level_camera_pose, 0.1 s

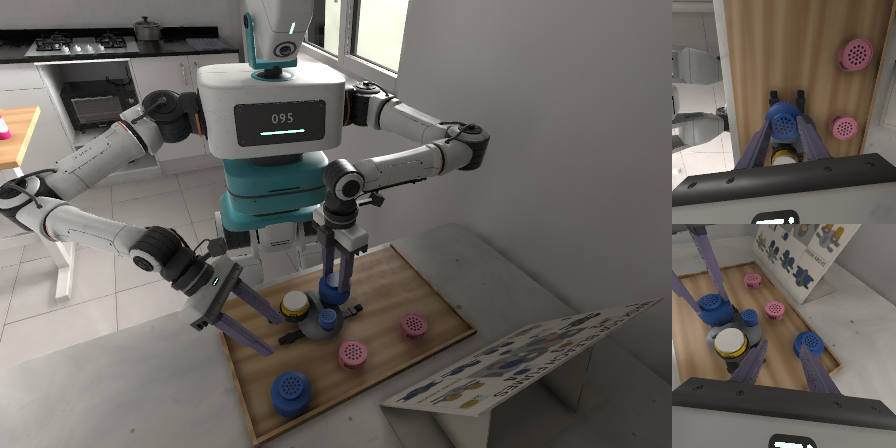R -94 573 402, 71 69 -12, -17 0 -99, 60. L 29 575 555, 0 100 0, 60 0 -80, 48. Base. Camera 673, 3 60 80, 100 -5 0
R476643351571569488483500401060 L507644389500600500560500420048 B500500500

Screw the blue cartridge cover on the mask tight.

L507644389500600500560500420055
